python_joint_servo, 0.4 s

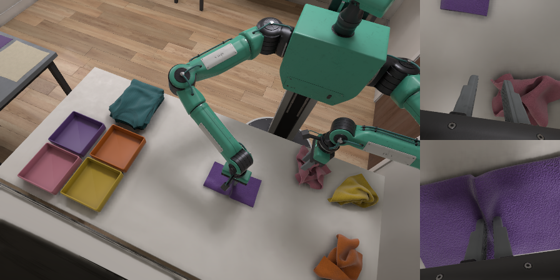R joints 83 37 -105 100 -99 72 -113, 563 -160 19, 0 0 -100, -2 -100 0, 9. L joints 98 37 -99 131 80 -73 7, 441 69 184, 18 -17 -97, -98 -4 -18, 32. Torso joints 611. Base. Camera 977 -132 1049, -47 -17 -86, -41 91 4
right.servo_j([1.450, 0.638, -1.835, 1.752, -1.735, 1.262, -1.969])
right.gripper.move(0.009)
left.servo_j([1.715, 0.639, -1.735, 2.278, 1.403, -1.274, 0.124])
left.gripper.move(0.032)
torso.move(0.611)
base.move(0.000, 0.000, 0.000)

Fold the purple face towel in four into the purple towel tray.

right.servo_j([1.470, 0.647, -1.824, 1.772, -1.719, 1.284, -1.966])
right.gripper.move(0.007)
left.servo_j([1.715, 0.640, -1.735, 2.280, 1.404, -1.274, 0.125])
